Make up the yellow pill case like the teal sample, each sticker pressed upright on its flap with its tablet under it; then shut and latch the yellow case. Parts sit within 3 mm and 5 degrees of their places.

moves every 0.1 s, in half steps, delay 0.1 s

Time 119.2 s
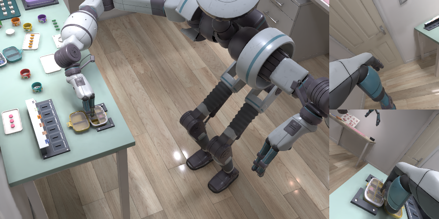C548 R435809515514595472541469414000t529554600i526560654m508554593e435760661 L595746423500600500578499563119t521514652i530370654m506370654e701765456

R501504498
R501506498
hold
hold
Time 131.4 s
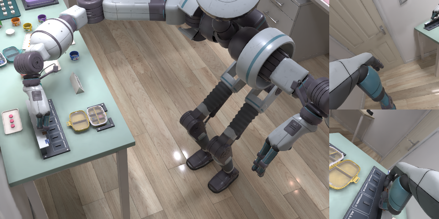C548 R391806494489599489538494408007t524538633i526579635m508554593e426754626 L595746423500600500578499563119t521514652i530370654m506370654e701765456

R500502500
Ri500500499
Rt500499500i500498499m500500499
Rm500500497
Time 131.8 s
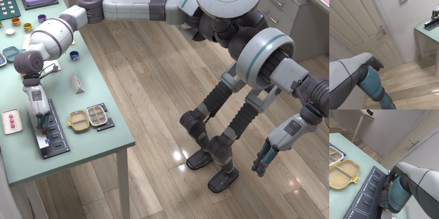C548 R391806494489599489538494408002t524543633i526576635m508554593e426755626 L595746423500600500578499563119t521514652i530370654m506370654e701765456

R500500500i500497499m500499496
R500496500m500500496
R502492501t500501499m500500496
R507488504i500498500
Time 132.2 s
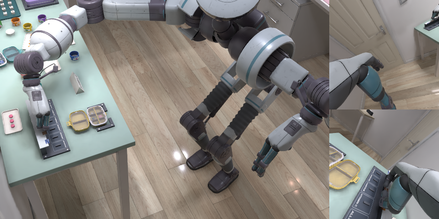C548 R391805494489599489538494408002t524541633i527573635m508554588e426754626 L595746423500600500578499563119t521514652i530370654m506370654e701765456

R515486506t500501500m500500498e501490513
R522486510t500502501i500500501m500500506e501486519
R536492514502502492500t500501500i500499500m500500505e501488519
R555500519508504484500t500502500m500500502
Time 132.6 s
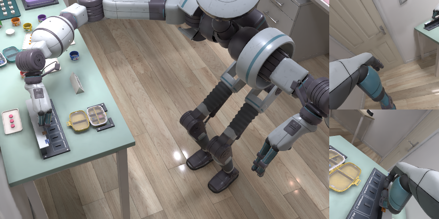C548 R395803496489599489538494408000t524543633i527573635m509554589e426752630 L595746423500600500578499563119t521514652i530370654m506370654e701765456

R573506521512504476500i500498499m500500497
R588510525514504471500
R600514529515504467500m500500497e503504519
R604512530516504465500t500502499e503502519
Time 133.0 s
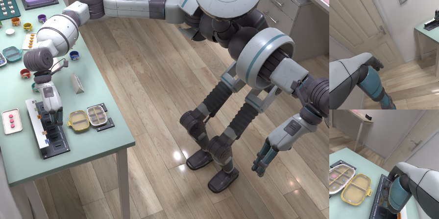C548 R411804501506600497534496406000t524543633i527572635m509554588e427753634 L595746423500600501578499563119t521514652i530370654m506370654e701765456

R600512529517504467500e504506518
R594516527517506467500e504510518
R582520526513504473500e504514516
R565526521507502483500t500501500e505514520
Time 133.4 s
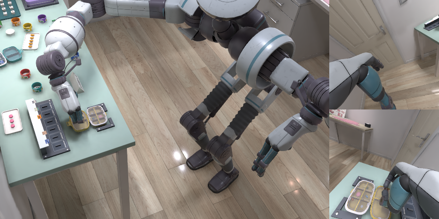C548 R432807507528596508529499404000t524543633i527572635m509554587e427754637 L595746423500600500578499563119t521514652i530370654m506370654e701765456

R545530516502500492500i500499500e504510516
R530530512501500496500m500500501e504512516
R516522508
R509510504m500500502
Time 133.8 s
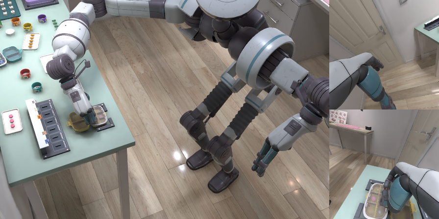C548 R441812510533594509529499404000t524543633i527572635m509554587e428756640 L595746423500600500578499563119t521514652i530370654m506370654e701765456

hold
Rm500500502
Ri500500499
hold
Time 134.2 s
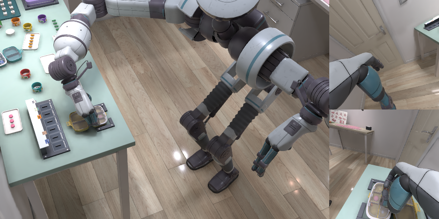C548 R442813510533594509529499404000t524543633i527572635m509554589e428756641 L595746423500600500578499563119t521514652i530370654m506370654e701765456

Rm500500501
hold
Ri500499500
Rt500502499i500498500m500500498
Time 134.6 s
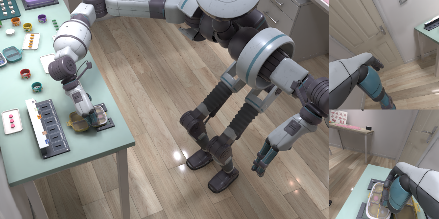C548 R442813510533594509529499404000t524544633i527573635m509554590e428756641 L595746423500600500578499563119t521514652i530370654m506370654e701765456

Rm500501497
hold
Rt500501499i500499499
Rt500501500
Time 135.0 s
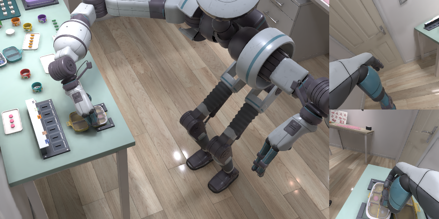C548 R442813510533594509529499404000t524544633i527572635m509555587e428756641 L595746423500600500578499563119t521514652i530370654m506370654e701765456

Rm500500501
hold
R501500498m500499502
R502500494t500500499i500501500m500500502
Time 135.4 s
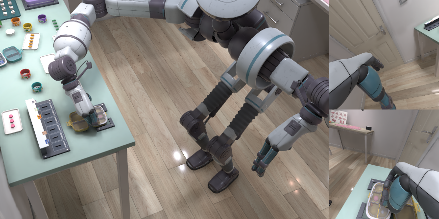C548 R442813510533594509529499404000t524544633i527572635m509555588e428756640 L595746423500600500578499563119t521514652i530370654m506370654e701765456

R502502492500502500500t500499500m500500503
R502504492i500502500m500500503
R502506494t501498500m500500503
hold
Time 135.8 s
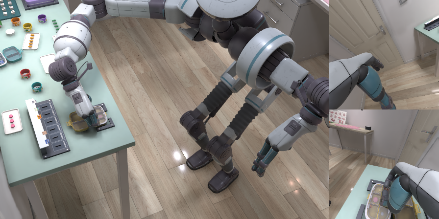C548 R442813509533594509528499404001t524543633i527574635m509554591e428757639 L595746423500600500578499563119t521514652i530370654m506370654e701765456

hold
hold
hold
hold
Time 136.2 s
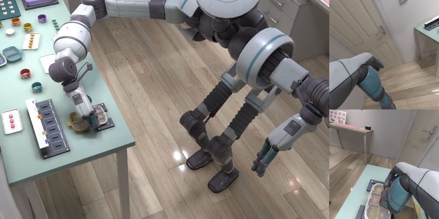C548 R442814509533594509528499404002t525542633i527574635m509554592e428757639 L595746423500600500578499563119t521514652i530370654m506370654e701765456

hold
hold
hold
hold
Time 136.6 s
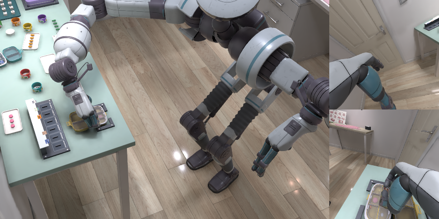C548 R442814509533594509528499404002t525542633i527574635m509554592e428757639 L595746423500600500578499563119t521514652i530370654m506370654e701765456

hold
hold
hold
R501500498500498500500
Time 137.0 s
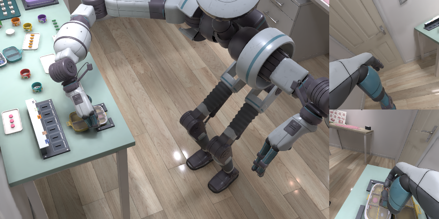C548 R442814509533594509528499404002t525542633i527574635m509554592e428757639 L595746423500600500578499563119t521514652i530370654m506370654e701765456

R501500498500496500500
R501500498500494500500
R500500500498492499500
R500502500498492499500
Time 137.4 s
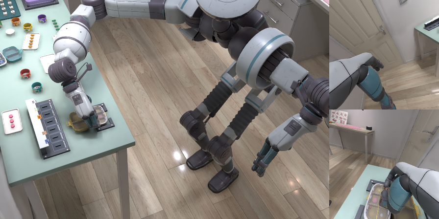C548 R442813508533594510531499405002t525542633i527574635m509554592e428757638 L595746423500600500578499563119t521514652i530370654m506370654e701765456

R500502500500494500500
R501500498500496500500
R501500498500496500500
hold
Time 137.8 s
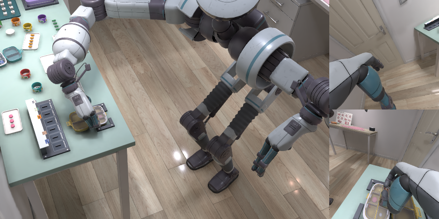C548 R442814508532594510535498406002t525542633i527574635m509554592e428758637 L595746423500600500578499563119t521514652i530370654m506370654e701765456

hold
hold
hold
hold
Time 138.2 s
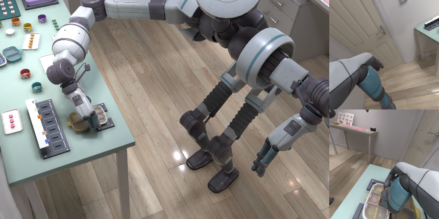C548 R442814508532594511536498407002t525542633i527574635m509554592e428758637 L595746423500600500578499563119t521514652i530370654m506370654e701765456

hold
hold
hold
R501500502t499497500i499504500
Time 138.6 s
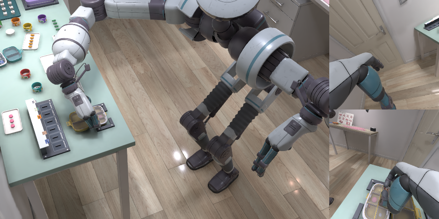C548 R442814508532594511536498407002t525542633i527574635m509554592e428758637 L595746423500600500578499563119t521514652i530370654m506370654e701765456

R505500503t500494500i499506500
hold
hold
hold
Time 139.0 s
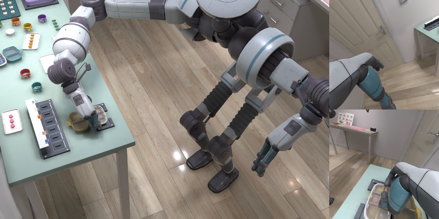C548 R443814509532594511536498407011t525536633i526580635m509554592e428758637 L595746423500600500578499563119t521514652i530370654m506370654e701765456

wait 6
R500496500t500499500i500502500
R502492499499498502500t499495500i499505500
R502492499499498504500t500491502i499508500
R502496499499498504500t500493501
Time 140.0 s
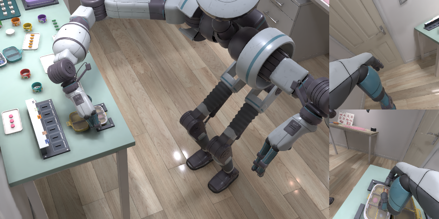C548 R443813508531594511537499407018t524532633i525585635m509554592e428758637 L595746423500600500578499563119t521514652i530370654m506370654e701765456

R502500499498498506500t500496500
R502500499498498506500
R502500499500498506500
R502500499500498506500
